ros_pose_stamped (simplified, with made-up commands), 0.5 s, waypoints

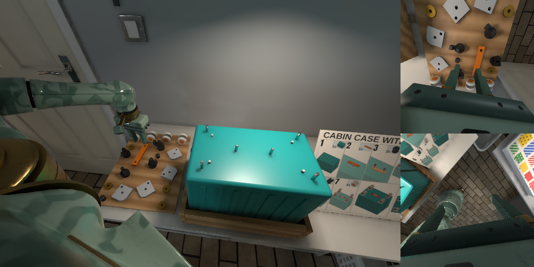R 415 -390 501, 0 0 -100, 0 -100 0, 110. L 340 512 149, 1 -2 -100, -37 93 -2, 34. Base. Head 38 45. Camera 143 50 624, 56 43 -71, 61 -79 0
right_pose: {position: {x: 0.4148, y: -0.3905, z: 0.5006}, orientation: {x: -1.000, y: 0.000, z: 0.000, w: 0.000}}
right_gripper: {position: 0.1100}
left_pose: {position: {x: 0.3399, y: 0.5116, z: 0.1488}, orientation: {x: -0.189, y: 0.982, z: -0.011, w: 0.002}}
left_gripper: {position: 0.0343}
base: {forward: 0.0000, left: 0.0000, turn_left: 0.000}
head: {pan: 0.662, tilt: 0.786}

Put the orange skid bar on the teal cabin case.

right_pose: {position: {x: 0.4149, y: -0.3904, z: 0.5005}, orientation: {x: -1.000, y: 0.000, z: 0.000, w: 0.000}}
left_pose: {position: {x: 0.3435, y: 0.5628, z: 0.0816}, orientation: {x: -0.220, y: 0.976, z: -0.006, w: 0.004}}
base: {forward: 0.0001, left: -0.0002, turn_left: 0.000}
